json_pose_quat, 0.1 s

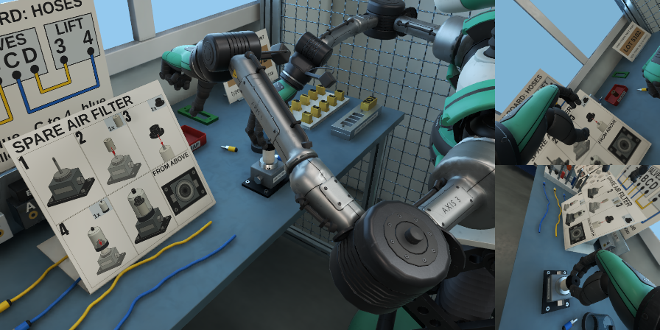R 471 53 117, 0 1 -100, 71 70 1, 17, tips 14 31 123, 25 61 126, 6 66 126, -10 41 59, -21 40 54. L 560 234 290, 41 -13 -90, -70 59 -40, 50, tips 15 -14 125, 23 -79 126, 6 -79 125, -10 -40 66, -21 -39 59. Base. Camera 159 839 627, 35 -75 -56, -91 -42 -1
{"right": {"position": [0.471, 0.053, 0.117], "rotation": [0.001, 0.387, 0.922, 0.004], "gripper": 0.017, "thumb": [0.014, 0.031, 0.123], "index": [0.025, 0.061, 0.126], "middle": [0.006, 0.066, 0.126], "ring": [-0.010, 0.041, 0.059], "little": [-0.021, 0.040, 0.054]}, "left": {"position": [0.560, 0.234, 0.290], "rotation": [0.158, -0.424, 0.879, -0.152], "gripper": 0.050, "thumb": [0.015, -0.014, 0.125], "index": [0.023, -0.079, 0.126], "middle": [0.006, -0.079, 0.125], "ring": [-0.010, -0.040, 0.066], "little": [-0.021, -0.039, 0.059]}, "base": [0.000, 0.000, 0.000]}

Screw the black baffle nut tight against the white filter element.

{"right": {"position": [0.470, 0.054, 0.118], "rotation": [0.001, 0.602, 0.799, 0.004], "gripper": 0.003, "thumb": [0.017, 0.050, 0.117], "index": [0.022, 0.050, 0.122], "middle": [0.006, 0.051, 0.120], "ring": [-0.010, 0.041, 0.057], "little": [-0.021, 0.040, 0.053]}, "left": {"position": [0.559, 0.233, 0.291], "ring": [-0.010, -0.040, 0.065], "little": [-0.022, -0.040, 0.059]}}
